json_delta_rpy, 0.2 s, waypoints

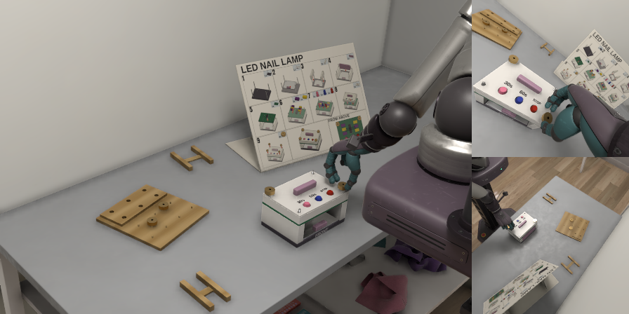R 377 -116 115, 0 0 -100, 100 -8 0, 27, tips 15 26 124, 24 67 125, 6 68 125, -10 40 63, -21 38 58. Base. Camera -356 961 891, 62 -61 -49, -69 -73 3

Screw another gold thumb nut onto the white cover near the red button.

{"arm": {"position": {"x": -5.6, "y": -3.0, "z": 0.0}, "rotation": {"roll": -0.3, "pitch": 0.4, "yaw": 61.6}, "grip": 0.27, "thumb": {"thumb_x": 0.0, "thumb_y": 0.0, "thumb_z": 1.0}, "index": {"index_x": 0.0, "index_y": -1.5, "index_z": 0.0}, "middle": {"middle_x": 0.0, "middle_y": -1.3, "middle_z": 0.0}, "ring": {"ring_x": 0.0, "ring_y": 0.0, "ring_z": 1.9}, "little": {"little_x": 0.0, "little_y": 1.1, "little_z": 1.2}}, "base": {"forward": 0.0, "left": 0.3, "turn_left": 0.0}}
